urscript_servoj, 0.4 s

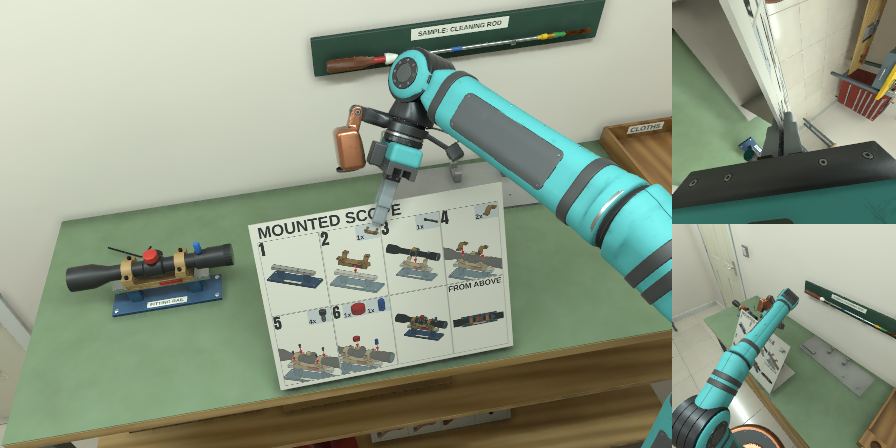R joints -23 -2 91 36 105 -55, 489 323 1106, -47 42 -78, -86 -1 51, 3. Base. Camera -147 447 1757, 69 -6 -72, -15 -99 -7
servoj([-0.4070, -0.0268, 1.5944, 0.6294, 1.8400, -0.9669])
rq_move(249)
set_base([0.000, 0.000, 0.0000])

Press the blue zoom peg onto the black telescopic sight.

servoj([-0.3804, -0.0072, 1.5738, 0.6280, 1.8641, -0.9832])
rq_move(255)
set_base([0.000, 0.000, -0.0001])
